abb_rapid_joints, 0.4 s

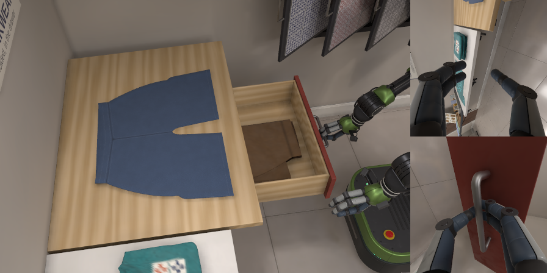R joints -21 -20 95 -9 -56 24, 455 -141 55, 87 0 -49, 49 0 87, 0, tips 0 -4 143, 12 1 144, -12 2 144. L joints 15 0 122 6 -102 -8, 579 319 317, 87 5 -49, -49 -8 -87, 44, tips 0 31 146, 12 -30 147, -12 -30 147. Torso joints 610. Base. Camera 979 869 1453, -3 -61 -79, -99 11 -5
T_ROB_R: MoveAbsJ [-20.6,-20.1,94.9,-8.9,-55.6,24.2], vmax, fine, tool0;
T_ROB_R: g_MoveTo 0.0;
T_ROB_R: Set_thumb [0.0,-4.1,142.7];
T_ROB_R: Set_index [11.5,1.2,144.4];
T_ROB_R: Set_middle [-11.5,2.1,143.9];
T_ROB_L: MoveAbsJ [15.3,0.1,121.5,6.2,-101.8,-7.6], vmax, fine, tool0;
T_ROB_L: g_MoveTo 44.1;
T_ROB_L: Set_thumb [0.0,31.0,145.8];
T_ROB_L: Set_index [11.5,-30.2,146.7];
T_ROB_L: Set_middle [-11.5,-30.2,146.7];
Set_torso [610.1];
Set_base [0.0,0.0,0.0];

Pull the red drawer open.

T_ROB_R: MoveAbsJ [-23.1,-23.6,97.5,-10.0,-54.9,27.3], vmax, fine, tool0;
T_ROB_R: g_MoveTo 0.5;
T_ROB_R: Set_thumb [0.0,14.1,132.6];
T_ROB_R: Set_index [11.5,-13.6,136.8];
T_ROB_R: Set_middle [-11.5,-10.8,137.6];
T_ROB_L: MoveAbsJ [15.4,0.0,121.6,6.2,-101.7,-7.7], vmax, fine, tool0;
T_ROB_L: Set_thumb [0.0,31.3,145.8];
T_ROB_L: Set_index [11.5,-30.1,146.9];
T_ROB_L: Set_middle [-11.5,-30.1,146.9];
Set_base [-0.1,0.1,0.0];
